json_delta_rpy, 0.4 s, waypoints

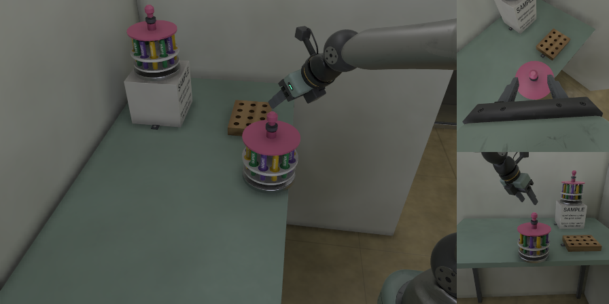R 382 -344 273, 46 -46 -76, -70 -71 0, 60. Base. Camera 378 486 767, 13 -77 -62, -99 -15 -2

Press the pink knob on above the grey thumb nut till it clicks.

{"arm": {"position": {"x": -6.8, "y": 7.2, "z": 3.7}, "rotation": {"roll": 0.3, "pitch": 0.2, "yaw": -0.1}}, "base": {"forward": -0.3, "left": 0.1, "turn_left": 0.0}}
